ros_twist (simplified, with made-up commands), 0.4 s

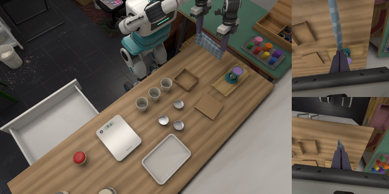R 360 113 1096, 26 1 -97, -2 100 0, 2. L 551 115 1096, 26 0 -97, -2 100 -1, 2. Base. Camera 817 -720 1932, -33 29 -90, 64 77 1

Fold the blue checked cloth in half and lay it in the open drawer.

right_twist: {linear: {x: 0.001, y: -0.001, z: 0.000}, angular: {x: 0.00, y: 0.00, z: 0.00}}
right_gripper: {position: 0.001}
left_twist: {linear: {x: 0.001, y: -0.001, z: 0.000}, angular: {x: 0.02, y: 0.00, z: -0.02}}
left_gripper: {position: 0.000}
cmd_vel: {linear: {x: -0.026, y: 0.000}, angular: {z: -0.285}}
